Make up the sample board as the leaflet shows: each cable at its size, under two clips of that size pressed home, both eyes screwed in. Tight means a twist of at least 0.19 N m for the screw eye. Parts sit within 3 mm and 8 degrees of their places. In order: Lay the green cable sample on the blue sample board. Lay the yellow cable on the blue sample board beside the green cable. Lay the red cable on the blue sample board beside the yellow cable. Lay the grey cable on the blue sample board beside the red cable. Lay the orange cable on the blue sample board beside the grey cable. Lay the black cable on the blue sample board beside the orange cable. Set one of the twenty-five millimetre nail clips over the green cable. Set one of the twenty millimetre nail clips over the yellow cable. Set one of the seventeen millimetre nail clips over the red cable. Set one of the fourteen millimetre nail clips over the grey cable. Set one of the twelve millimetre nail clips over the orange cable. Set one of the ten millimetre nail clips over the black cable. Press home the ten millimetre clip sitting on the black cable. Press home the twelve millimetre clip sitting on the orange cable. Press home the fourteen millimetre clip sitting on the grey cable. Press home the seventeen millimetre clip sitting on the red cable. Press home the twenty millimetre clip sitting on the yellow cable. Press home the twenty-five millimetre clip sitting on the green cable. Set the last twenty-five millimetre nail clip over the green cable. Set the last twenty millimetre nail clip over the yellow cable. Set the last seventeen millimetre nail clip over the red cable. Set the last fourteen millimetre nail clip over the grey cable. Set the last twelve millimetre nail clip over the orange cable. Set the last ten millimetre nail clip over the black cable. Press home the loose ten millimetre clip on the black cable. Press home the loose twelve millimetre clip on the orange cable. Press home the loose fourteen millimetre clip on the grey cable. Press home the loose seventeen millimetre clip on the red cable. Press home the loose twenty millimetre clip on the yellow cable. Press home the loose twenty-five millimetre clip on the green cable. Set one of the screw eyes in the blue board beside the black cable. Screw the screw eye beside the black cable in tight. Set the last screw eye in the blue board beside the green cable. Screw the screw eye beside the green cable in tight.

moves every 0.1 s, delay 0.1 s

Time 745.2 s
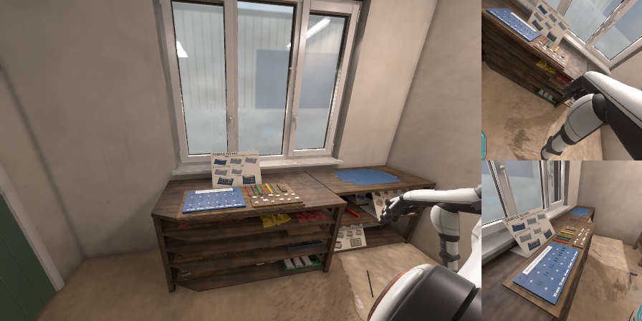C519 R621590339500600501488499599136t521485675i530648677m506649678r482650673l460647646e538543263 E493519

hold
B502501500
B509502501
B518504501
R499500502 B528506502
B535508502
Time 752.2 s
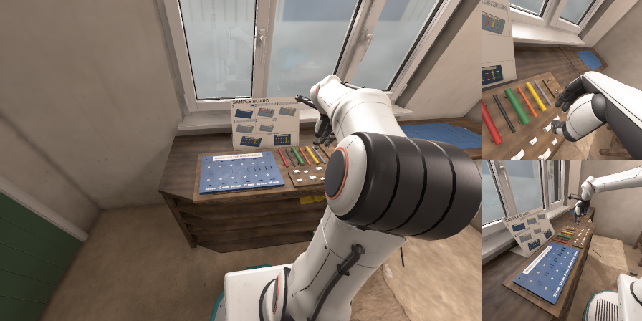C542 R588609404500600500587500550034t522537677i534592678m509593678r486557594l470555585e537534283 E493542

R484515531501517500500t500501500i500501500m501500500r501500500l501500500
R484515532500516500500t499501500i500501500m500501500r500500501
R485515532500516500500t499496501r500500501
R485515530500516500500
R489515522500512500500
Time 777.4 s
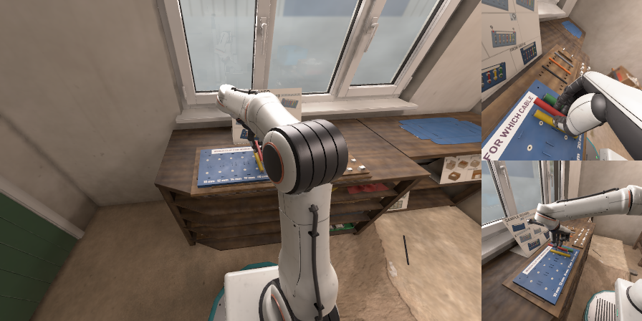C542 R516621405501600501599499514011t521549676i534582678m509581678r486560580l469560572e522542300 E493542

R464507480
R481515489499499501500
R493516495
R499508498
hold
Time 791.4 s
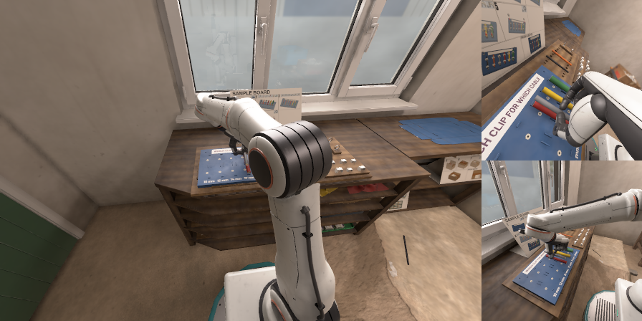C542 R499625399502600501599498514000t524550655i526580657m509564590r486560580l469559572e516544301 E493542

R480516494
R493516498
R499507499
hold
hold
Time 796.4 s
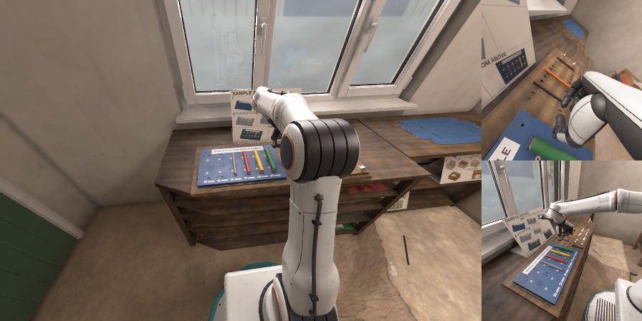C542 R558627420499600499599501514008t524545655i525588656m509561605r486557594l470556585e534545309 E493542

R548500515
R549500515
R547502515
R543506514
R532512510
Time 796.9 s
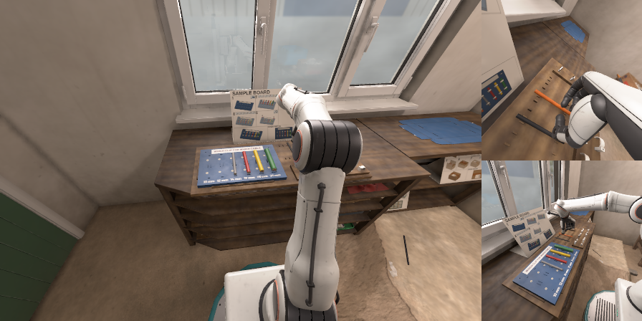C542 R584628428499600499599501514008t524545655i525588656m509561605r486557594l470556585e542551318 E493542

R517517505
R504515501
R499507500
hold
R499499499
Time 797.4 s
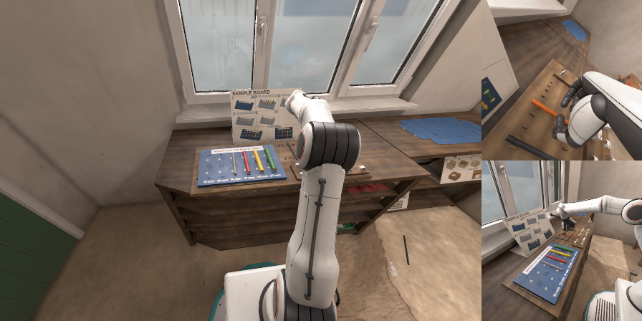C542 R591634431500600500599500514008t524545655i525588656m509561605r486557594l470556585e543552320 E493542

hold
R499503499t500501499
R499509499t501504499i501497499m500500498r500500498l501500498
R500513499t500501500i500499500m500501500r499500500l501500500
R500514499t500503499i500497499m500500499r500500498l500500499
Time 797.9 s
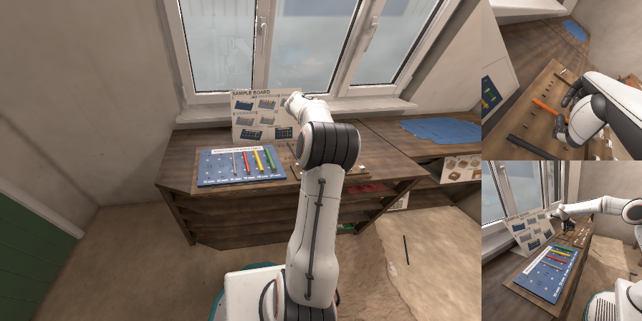C542 R591637431500600500599500514006t525547654i525587656m509561604r486557593l470556584e543553321 E493542

R500510499t500499500i500500501m500500502r500500501l500500501
hold
hold
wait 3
R499499499
hold
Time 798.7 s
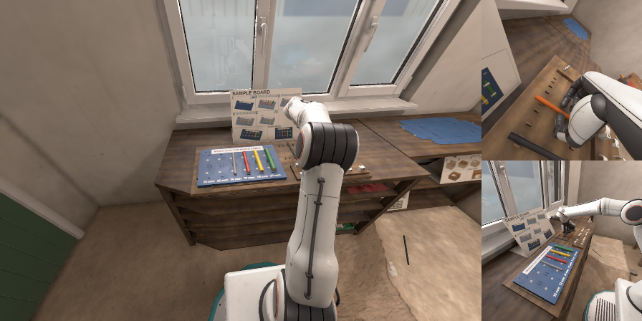C542 R591641431500600500599500514006t524547654i526587657m509561606r486557593l470556584e543553321 E493542

hold
hold
Rt500505500i500494499
hold
Ri500495500
Rt500503500i501495500
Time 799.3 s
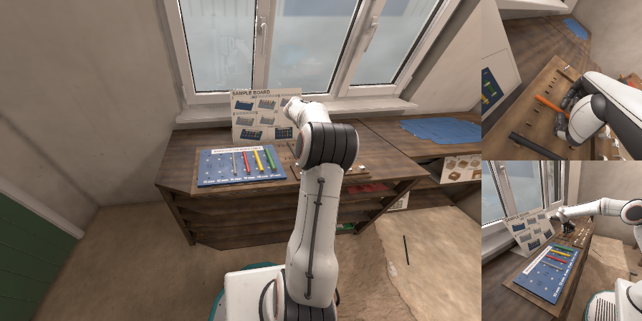C542 R590641431500600500599500514000t525551654i526582657m509561606r486557593l470556584e543553321 E493542

Ri501495500
Rt500503500i501495500
Rt500499500i500499499
Rt500502498i500497497m500500498r500500498l500500499
Rt501504497i501495496m500499495r500500496l501500496
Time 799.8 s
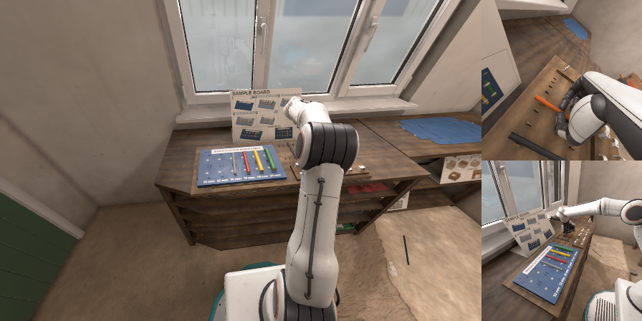C542 R590640431500600500599500514000t524552655i526579657m509561605r486557593l470556584e543553321 E493542

Rt501505497r500500496l501501496
Rt501506498i501494498m500500495r500500496l501501496
Rm500500495r500500496l501501496
Rr500500496
Ri501494497m500500496r500501496l500501497
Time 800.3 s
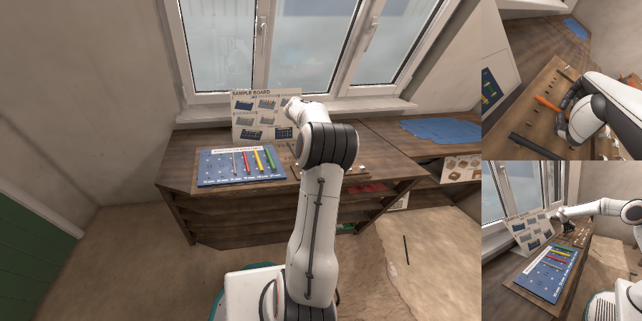C542 R590640431500600500599500514000t525552655i526579657m509561597r486557586l470557578e543553321 E493542

Rm500500496r500501496l500501497
R499495499
R499487499m500500496r499501496l500501497
R499476499
R497465498m500501497r499502498l500501498
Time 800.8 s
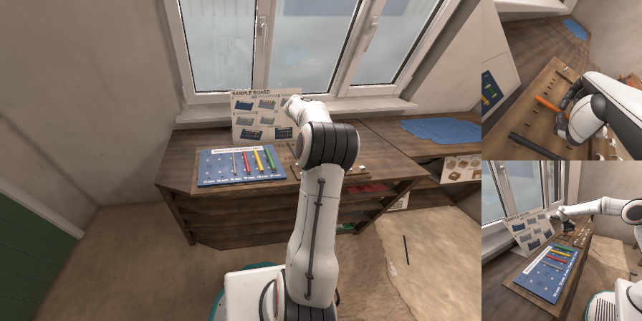C542 R590635430500600500599500514000t525552655i526579657m509561592r486558581l469558574e543552320 E493542

R485466495
R467479490m500502498r500502499l500501499
R454491486
R449497484
R448499483
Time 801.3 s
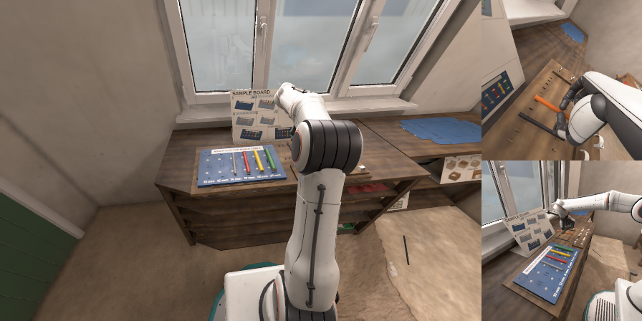C542 R572625425500600501599499514000t525552655i526579657m509563589r486560580l469560572e537547312 E493542

R448500483
R448500483
R449500484
R449500484
R448500484
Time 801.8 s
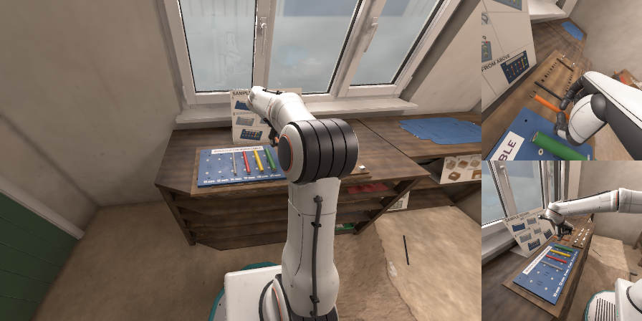C542 R544625416501600501599499514000t525552655i526579657m509563589r486560580l469560572e529543305 E493542

R448500484
R449500483
R449500484
R449500484
R449500484
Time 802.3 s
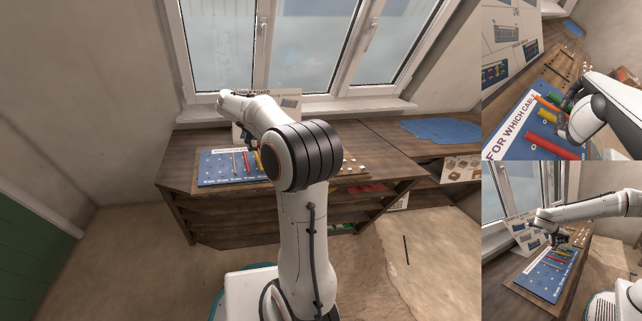C542 R515625407501600501599499514000t525552655i526579657m509563589r486560580l469560572e521543303 E493542

R449500484
R449500484
R449500484
R450502484
R450503484
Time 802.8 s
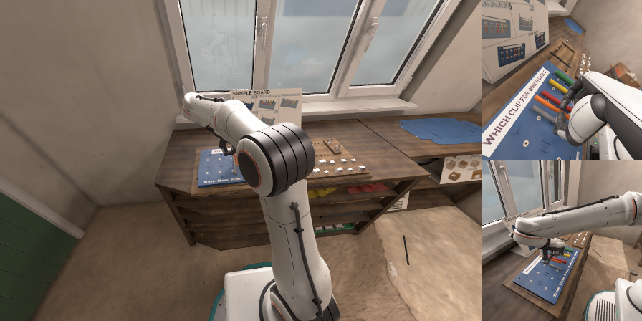C542 R487625398501600500599499514000t525552655i526579657m509563589r486560580l469560572e512546303 E493542

R461508487
R480516493
R494517497
R499508499
hold
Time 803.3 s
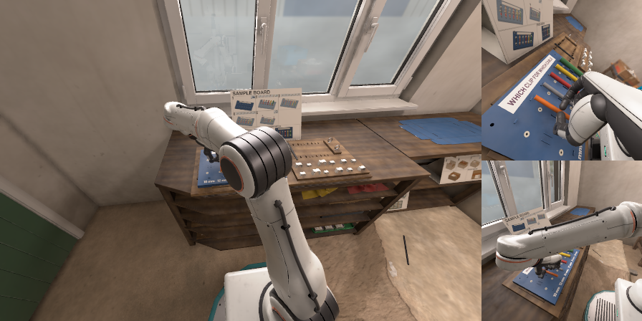C542 R476632394501600500599499514000t525552655i526579657m509563589r486560580l469560572e506548305 E493542

hold
hold
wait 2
R502499500
hold
hold
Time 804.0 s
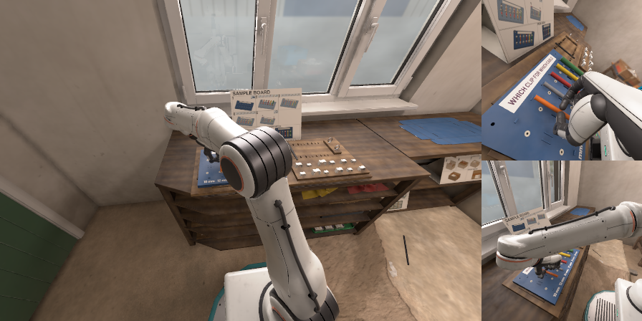C542 R476631394500600500599500514000t525552655i526579657m509563589r486560580l469560572e507548305 E493542

hold
R502503499
R503506499
R503507499
R502505499
R501504499
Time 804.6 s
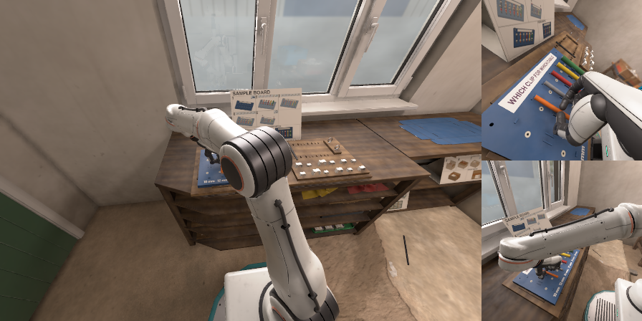C542 R476634394500600500599500514000t525552655i526579657m509563589r486560580l469560572e507549305 E493542

R501503499
hold
hold
hold
hold
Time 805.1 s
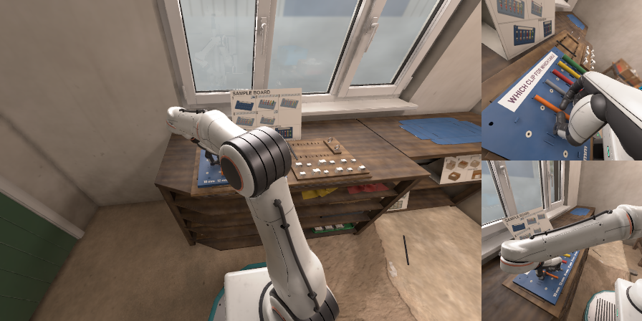C542 R476636394500600500599500514000t525552655i526579657m509563589r486560580l469560572e506549305 E493542

Rt501504498i501496498m500501500
Rt500501499i500498499m500501500
Rt500499500i500501500m500499500
Rt500498500i500502500m500499500
Rt500498500i500503500
Rt500494500i499507500m500499505r500498503l500499502
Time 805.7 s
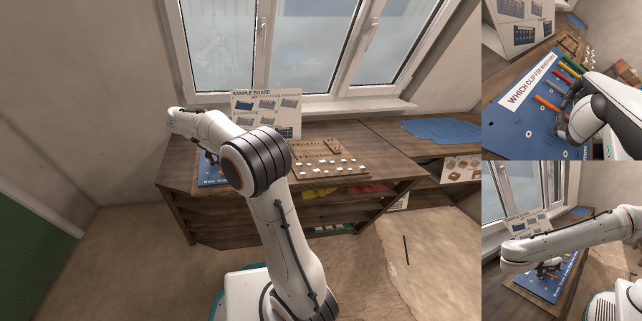C542 R476636394500600500599500514000t525550655i526581657m509563589r486560580l469560572e506549305 E493542

Rt500496500m500498510r500499505l501497507
Rm500499512r500499505l501498505
Rm500500509r500498509l501498507
Rm500501506r500498507l500500504
R501498499i500500499r500499507l500500504
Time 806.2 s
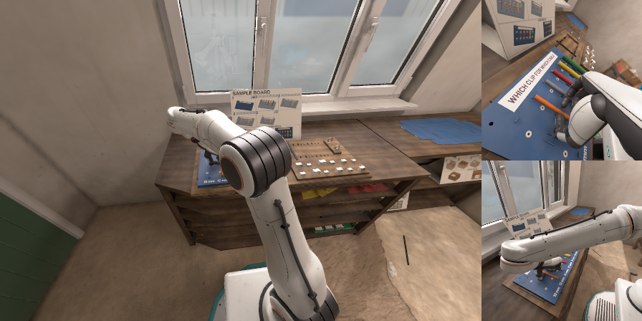C542 R476636394500600500599500514007t524546655i525587657m509561602r486557590l469556581e506549305 E493542

R501491499m500500503r500500503l500500502
R502483500r500500502l501500502
R512479503l501499501
R524480507l501499501
R538487512
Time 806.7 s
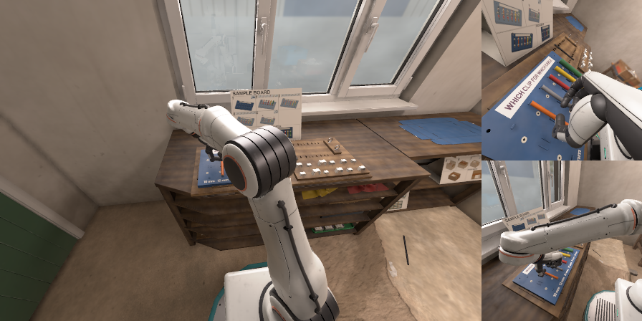C542 R481628396500600500599500514007t525546655i525587656m509561605r486557593l470556584e510547304 E493542

R548495515l500499501
R551499516
R550499516
R551499517
R551499517
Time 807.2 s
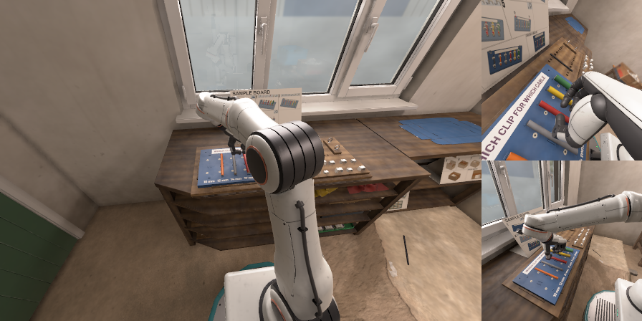C542 R508627406499600499599501514007t525546655i525587656m509561605r486557593l469555584e519544304 E493542

R552500516
R552499516
R551499516
R551499517
R551499517
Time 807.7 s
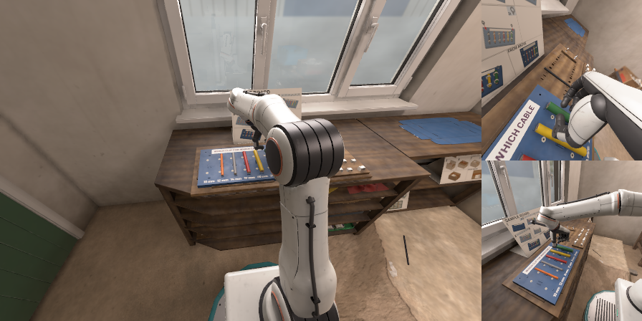C542 R536627416499600499599501514007t525546655i525587656m509561605r486557593l469555584e527544307 E493542

R550499516
R551499516
R550500516
R547505516
R540510514
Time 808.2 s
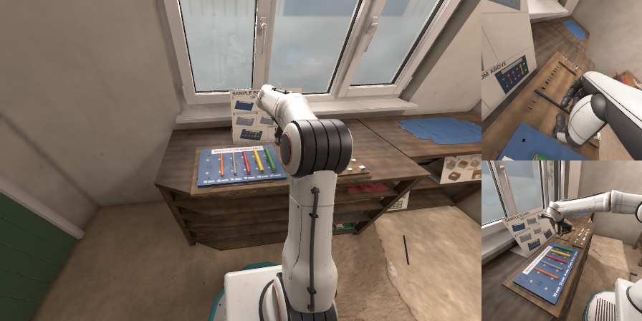C542 R563628425499600499599501514007t525546655i525587656m509561605r486557593l469555584e534548314 E493542

R525517508
R509519503
R501512500
R500503499
R500499499
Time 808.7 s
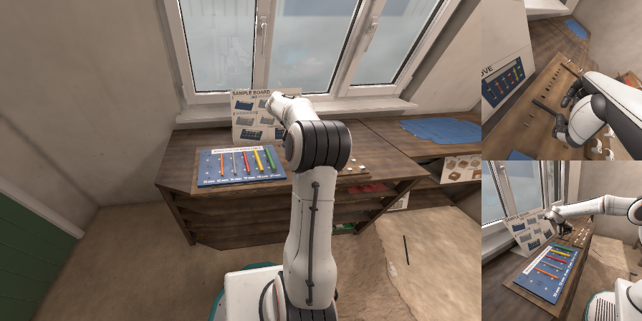C542 R569635427500600500599500514007t525546655i525587656m509561605r486557593l469555584e536549316 E493542

hold
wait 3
R499499499
hold
hold
hold
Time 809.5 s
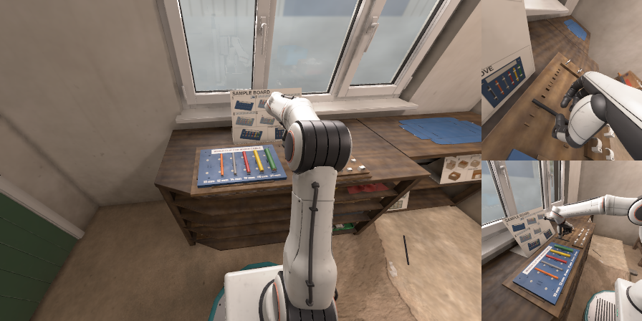C542 R569635428500600500599500514007t525546655i525587656m509561605r486557593l469555584e536549316 E493542

R500505499t500501500i500499500
R500511499t500504499i500497499m500500498r500500498l501501498
R499514499t500501500i500499500m499500500r499500500l501500500
R499512499t500503499i500497499m500500498r500500499l501500499
R500507499t500499500i500500501m500501501r500500501l500500501
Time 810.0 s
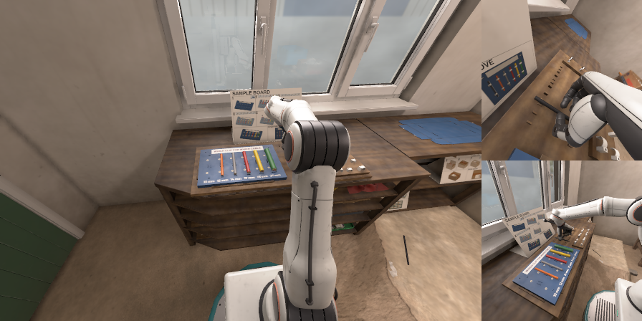C542 R569640428500600500599500514003t525549654i526585656m509561604r486557593l470555584e536550318 E493542

Rr500500501l500500501
hold
hold
Rt500505501i500495500
hold
Rt500505500i501494500
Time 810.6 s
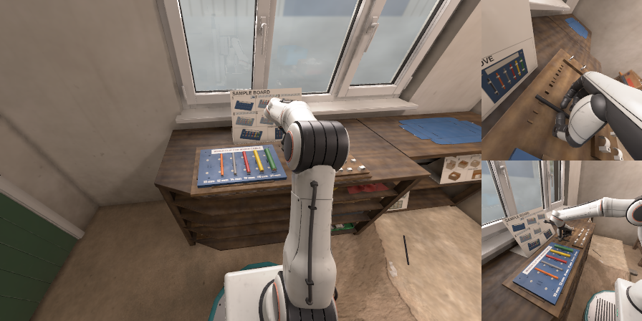C542 R569641428500600500599500514000t525551655i525582657m509562605r486557594l470555585e536550318 E493542

Rt500504500i501494500
Ri501494500
Rt500503500i500499500
Rt500500499i500497498
Rt500503497i500495496m500500498r500501497l501501498
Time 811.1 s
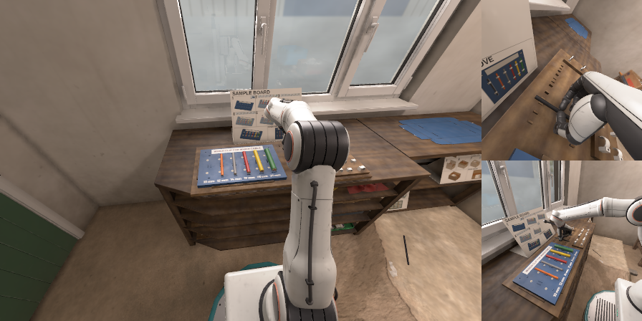C542 R569640428500600500599500514000t524554656i526579658m509562605r486557594l470555585e536550318 E493542

Rt501505497i501493496m500499495r500500496l501501496
Rt501505497r500500496
Rm500500495r500500496l501501496
Rm500500495r500500496l501501497
Rr500501496l501501497
